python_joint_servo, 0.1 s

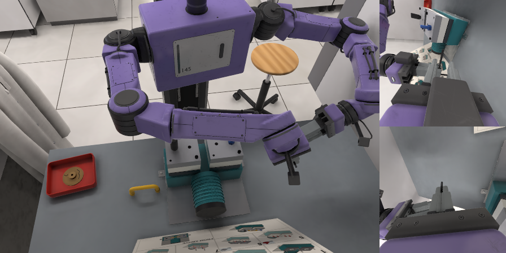R joints 98 9 91 74 -48 -81 -89, 523 125 169, 0 47 -88, -9 -88 -47, 4. L joints 69 72 113 108 -22 -75 -135, 476 166 183, 0 -87 -50, 0 50 -87, 28. Torso joints 654. Base. Camera 770 -243 807, -56 17 -81, 30 95 -1
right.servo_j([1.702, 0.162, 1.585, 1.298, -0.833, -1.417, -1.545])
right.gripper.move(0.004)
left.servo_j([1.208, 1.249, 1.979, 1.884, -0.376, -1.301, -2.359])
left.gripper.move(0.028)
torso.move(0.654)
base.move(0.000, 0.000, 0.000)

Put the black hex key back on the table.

right.servo_j([1.670, 0.155, 1.606, 1.286, -0.864, -1.390, -1.654])
right.gripper.move(0.000)
left.servo_j([1.201, 1.227, 1.963, 1.901, -0.414, -1.254, -2.361])
